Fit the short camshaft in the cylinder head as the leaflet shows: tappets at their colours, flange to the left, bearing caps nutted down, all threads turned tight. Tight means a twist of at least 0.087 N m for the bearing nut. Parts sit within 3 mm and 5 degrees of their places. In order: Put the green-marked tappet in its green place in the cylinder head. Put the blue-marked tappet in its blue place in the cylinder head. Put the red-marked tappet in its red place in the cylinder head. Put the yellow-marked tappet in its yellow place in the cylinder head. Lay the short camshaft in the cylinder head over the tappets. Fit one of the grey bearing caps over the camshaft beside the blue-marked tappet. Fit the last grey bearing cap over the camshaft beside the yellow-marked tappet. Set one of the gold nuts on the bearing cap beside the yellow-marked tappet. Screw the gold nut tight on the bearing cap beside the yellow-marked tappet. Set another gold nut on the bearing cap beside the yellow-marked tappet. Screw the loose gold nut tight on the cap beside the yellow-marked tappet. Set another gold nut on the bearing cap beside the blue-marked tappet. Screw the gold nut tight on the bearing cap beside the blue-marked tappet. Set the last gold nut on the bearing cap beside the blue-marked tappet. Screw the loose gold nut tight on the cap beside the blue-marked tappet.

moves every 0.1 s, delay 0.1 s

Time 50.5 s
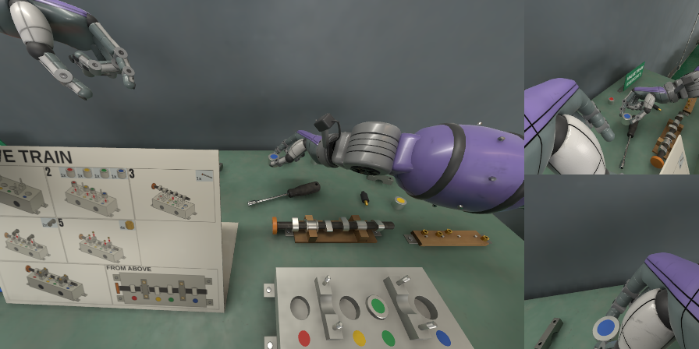C543 R510569340425564514518499598013t515526624i516565625m506545563r490543555e608541273 L445519319549577459436500423025t515481625i515425625m506457574r490460566e393538274 E500542

hold
R499500500
hold
B497499500
B488495500
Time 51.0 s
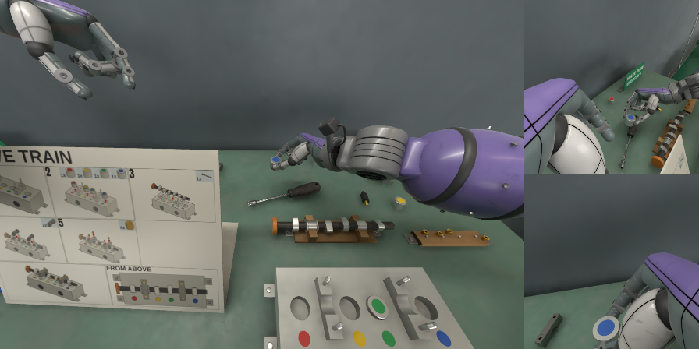C543 R511569339425564514518500598013t515526624i516565625m506545563r490543555e609541271 L445519319549577459436500423025t515481625i515425625m506457574r490460566e393538274 E500542

B474489500
B461484499
B450480499
B443477499
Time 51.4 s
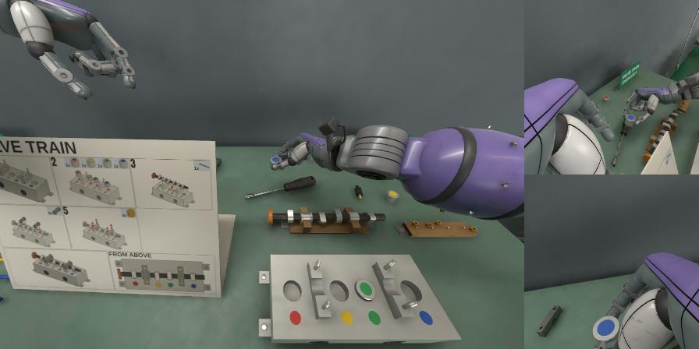C543 R511570338425564514518500598013t515526624i516565625m506545563r490543555e609541271 L445520319549577459436500423025t515481625i515425625m506457574r490460566e393538273 E500542

Rt503517496 B440475499
B442476499
B447478499
B454482500
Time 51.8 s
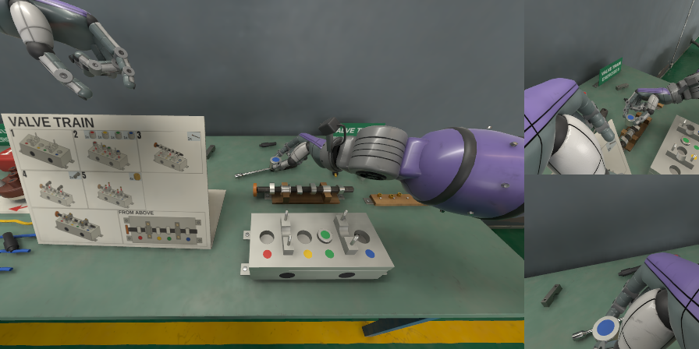C542 R510569339425564514518500598014t516526624i516565625m506545563r490543555e608541272 L445519319548577459436500423025t515481625i515425625m506457574r490460566e393539274 E500542

B464485500
B478491500
B491496499
hold
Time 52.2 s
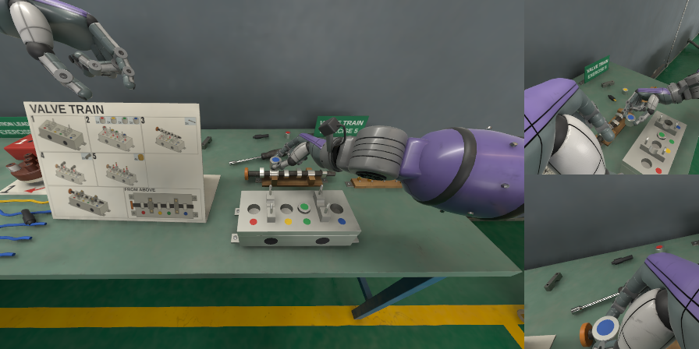C542 R510569339425564514518499598014t516526624i516565625m506545563r490543555e609542272 L445519319548578460436500423025t515481625i515425625m506457574r490460566e393539274 E500542

hold
hold
hold
hold
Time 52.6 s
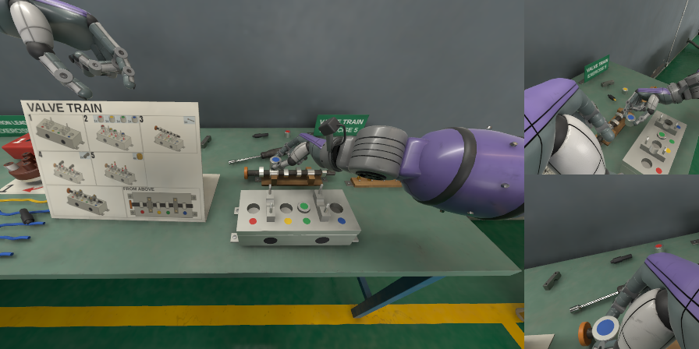C543 R511570338425564514518500598014t516526624i516565625m506545563r490543555e609541271 L445520319549577459436500423025t515481625i515425625m506457574r490460566e393538273 E500542

hold
R501500500
R505497497500498500500
R511495493499495499500
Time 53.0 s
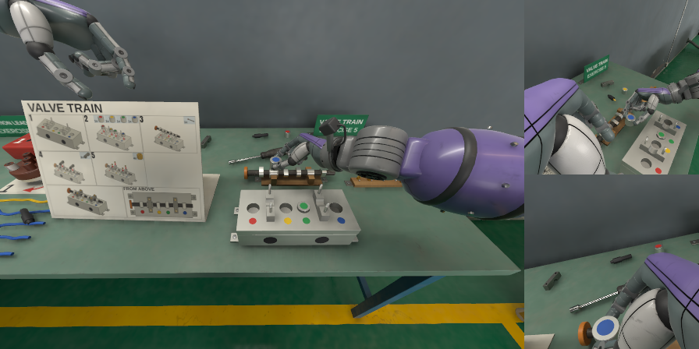C543 R511569338425564514518500598014t516526624i516565625m506545563r490543555e609541271 L445519319549577459436500423025t515481625i515425625m506457574r490460566e393538274 E500542

R522492487498488498500
R530490483497482498500
R534489482497478498500
R531492483497477498500
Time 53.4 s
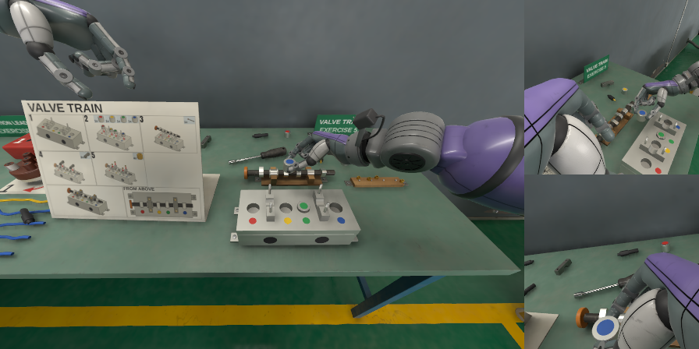C543 R520566332425566498499503600014t516526624i516565625m506545563r490543555e615536264 L445519319549577459436500423025t515481625i515425625m506457574r490460566e393538274 E500542

R530495483497476497500
R532497481497473497500e506507488
R536501478497470496500
R538508476497469496500
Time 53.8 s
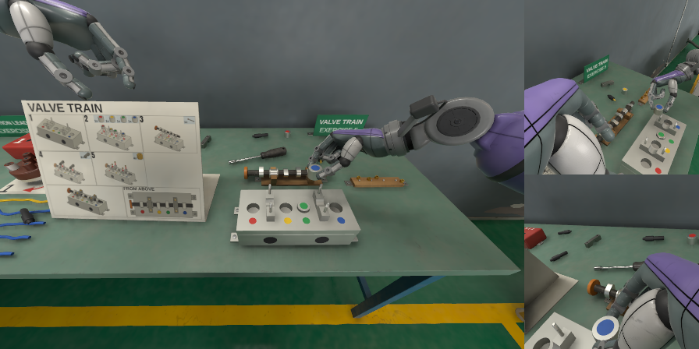C543 R533565324434569471466507594014t516526624i516565625m506545563r490543555e619534256 L445519319549577459436500423025t515481625i515425625m506457574r490460566e393538274 E500542

R534517478498473496500
R522529485498481497500
R510534493499489498500
R503529498t500517495
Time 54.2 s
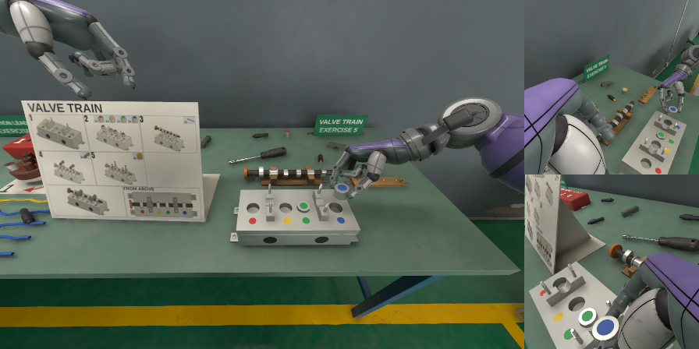C543 R545573316450571450439512578014t516526624i516565625m506545563r490543555e619538255 L445519319549577459436500423025t515481625i515425625m506457574r490460566e393538274 E500542

R501518499
hold
R500502500
hold
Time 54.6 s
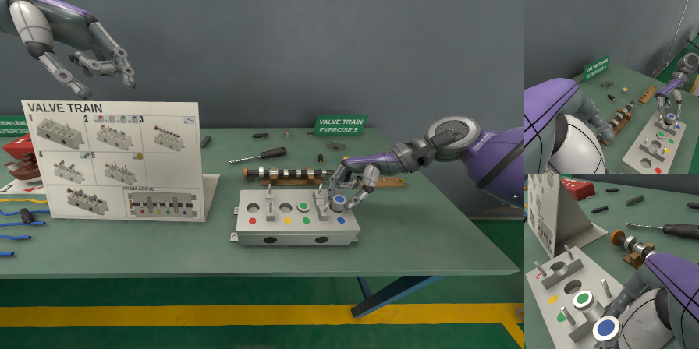C543 R546579315451571449437512577013t515527624i516565625m506545563r490543555e619540256 L445519319549577459436500423025t515481625i515425625m506457574r490460566e393538274 E500542

hold
R500502500500500499500
R499504501499499498500
R499505501
R499504501
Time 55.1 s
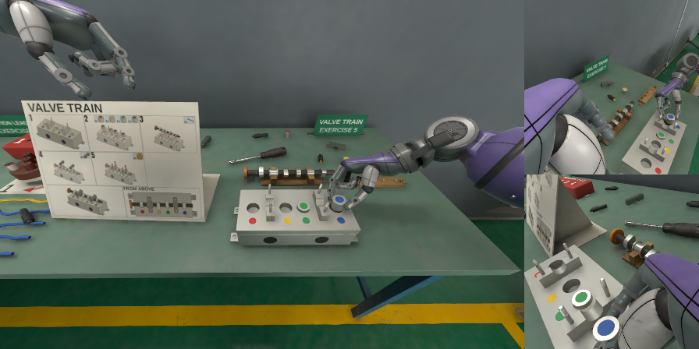C543 R546580315452571449437512577013t515527624i516565625m506545563r490543555e618541257 L445519319549577459436500423025t515481625i515425625m506457574r490460566e393538274 E500542

R500503500t502517495
R500502500501500501500
R500502500501501503500
R500502500501501505500
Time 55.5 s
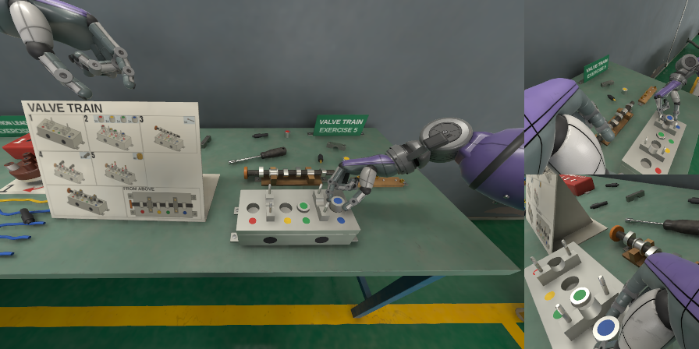C543 R545582316453571448436513576013t515527624i516565625m506545563r490543555e618541257 L445519319549577459436500423025t515481625i515425625m506457574r490460566e393538274 E500542

R500502499501500507500
R501503499502500508500
R502504500501500508500
R503505500501500507500
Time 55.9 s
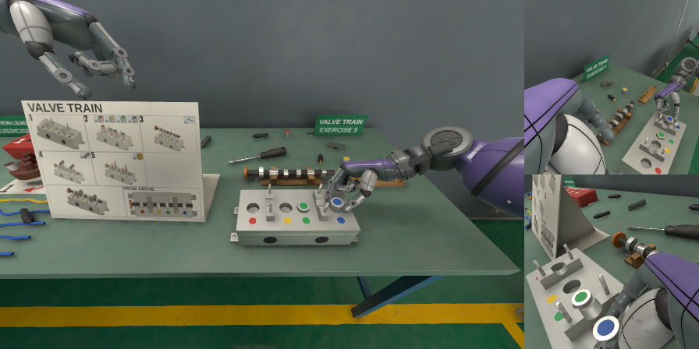C543 R545582316448568449436507576013t515527624i516565625m506545563r490543555e619543255 L445519319549577459436500423025t515481625i515425625m506457574r490460566e393538274 E500542

R502504500
R501503500
R500502500
hold
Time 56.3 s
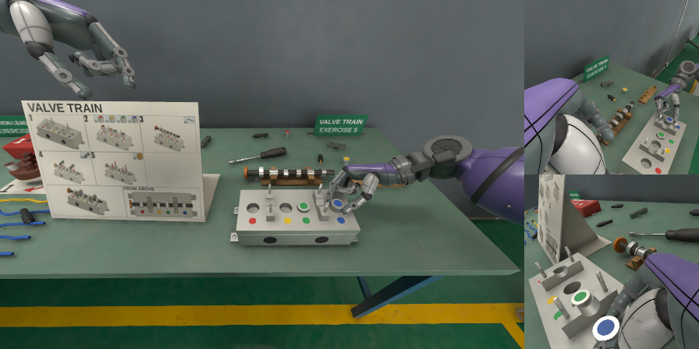C543 R546584316442565450436501576013t515527624i516565625m506545563r490543555e619544255 L445519319549577459436500423025t515481625i515425625m506457574r490460566e393538274 E500542

hold
Rt501509498i501491498
Rt499500500i499500500
Rt500499500i500501500
Rt500499500i500502500
Rt500499500i500502500
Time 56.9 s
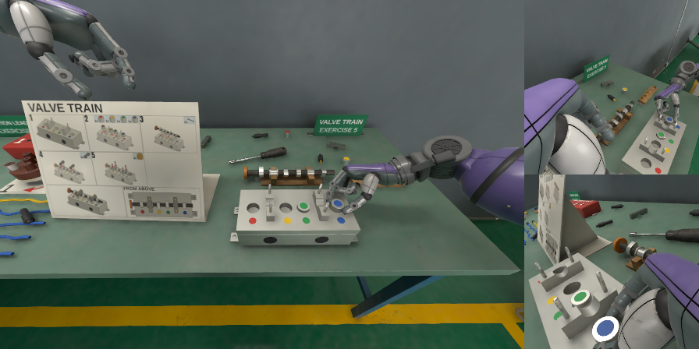C543 R546584316442565450436501576016t515525624i516566626m506545563r490543555e619544255 L445519319549577459436500423025t515481625i515425625m506457574r490460566e393538274 E500542

Rt500498500i500503500
Rt499493500i499509500m500499504r500499504
Rt499492500i499510500m500498507r500499505
Rt499493500i499510500m500498508r500499506
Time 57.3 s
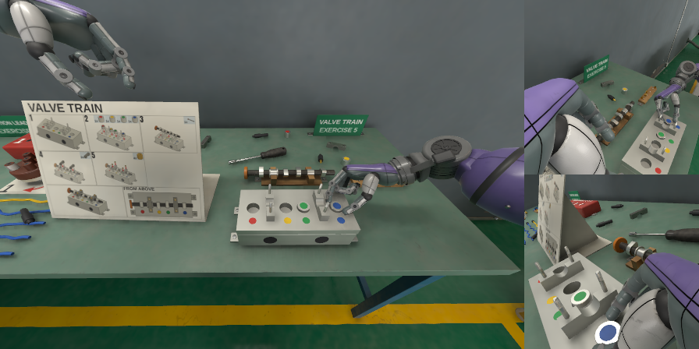C543 R546584316442565450436501576019t516523624i516568625m506544564r490543556e619544255 L445519319549577459436500423025t515481625i515425625m506457574r490460566e393538274 E500542

Rt499496500i499507500m500500506r500499506
Rm500501504r500499505
Rt499501500i499501500m500501503r500499504
Rt500507500i500496500
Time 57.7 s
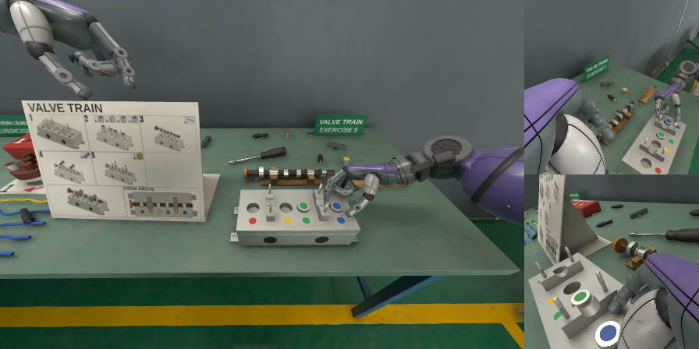C543 R546584316442565450436501576029t515516624i515577625m506543572r490541564e619544255 L445519319549577459436500423025t515481625i515425625m506457574r490460566e393538274 E500542

Rt500514498i500489499m500500498r500500498
Rt501519496i502483497m500500497
R500498499t500513497i501486497m500500497r500500497
R500492500t500507499i500494499m500500497r500500497
